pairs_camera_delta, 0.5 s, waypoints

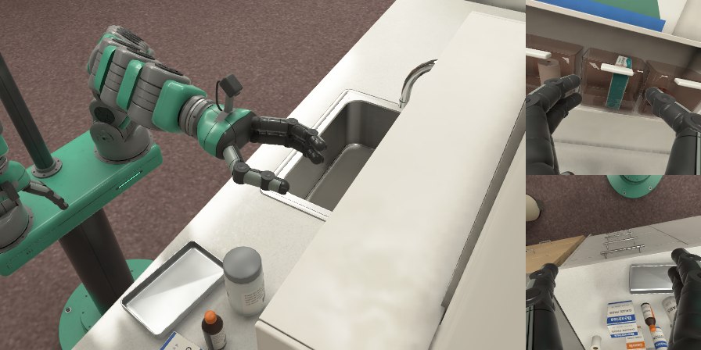R -452 93 928, 5 70 71, 65 -56 51, 126, tips 0 -75 146, 12 74 147, -12 74 147. L 45 -11 634, 83 43 -36, -55 49 -67, 74, tips 0 46 145, 12 -45 146, -12 -45 146. Camera 1865, -5 -70 -71

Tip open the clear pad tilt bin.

R: position x=+0 y=+0 z=+0 | L: position x=+12 y=+11 z=-9 rotation rx=-0.2 ry=-0.1 rz=-0.4 thumb thumb_x=+0 thumb_y=+0 thumb_z=+0 index index_x=+0 index_y=+0 index_z=+0 middle middle_x=+0 middle_y=+0 middle_z=+0
